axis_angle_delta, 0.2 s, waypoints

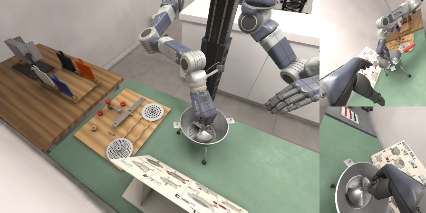R 521 242 164, 0 0 -100, 54 84 0, 2, tips 15 35 124, 16 58 126, 7 45 63, -10 43 56, -22 42 50. L 405 444 277, 26 -23 -94, -69 63 -35, 96, tips 15 12 123, 21 -106 124, 4 -106 125, -13 -107 122, -28 -104 102. Base. Camera 916 357 710, -49 -43 -76, -60 80 -5

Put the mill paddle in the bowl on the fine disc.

right position: 0.1 -0.1 0.1; gripper: 0.2; thumb: 0.0 -0.2 0.0; index: 0.0 0.1 0.0; ring: 0.0 -0.1 0.0; little: 0.1 -0.1 0.0
left position: 0.0 0.0 0.0
base: 0.0 0.0 0.0
